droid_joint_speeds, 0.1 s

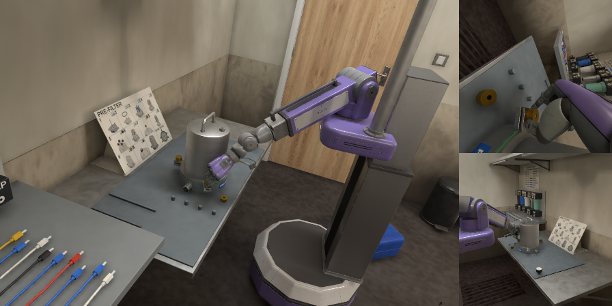R joints -35 62 44 15 -16 -65, 546 355 784, 51 -13 -85, 24 97 0, 4, tips 15 29 121, 17 65 122, 7 32 72, -8 28 66, -17 30 57. Torso joints 706. Base. Camera 325 1434 1555, 13 -86 -49, -97 -22 14

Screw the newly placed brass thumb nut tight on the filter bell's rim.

[-0.21, 0.02, 0.015, -2.20, -0.18, 2.73, 1.00, -0.003, -0.029, 0.025, -0.003, 0.036, 0.023, 0.000, 0.000, 0.000, 0.000, 0.000, 0.000, -0.001, 0.002, -0.010, 0.000, 0.000, 0.000, 0.00]
